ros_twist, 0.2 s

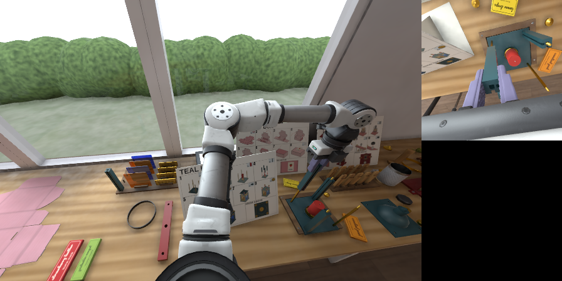R 549 -439 265, 0 0 -100, -1 -100 0, 20. Base. Head -7 39. Camera 255 -10 674, 77 -9 -63, -12 -99 0

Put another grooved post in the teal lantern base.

twist: {linear: {x: 0.003, y: -0.001, z: -0.185}, angular: {x: 0.00, y: 0.00, z: 0.00}}
gripper: {position: 0.000}
cmd_vel: {linear: {x: 0.000, y: 0.000}, angular: {z: 0.00}}
head: {pan: 0.00, tilt: 0.00}
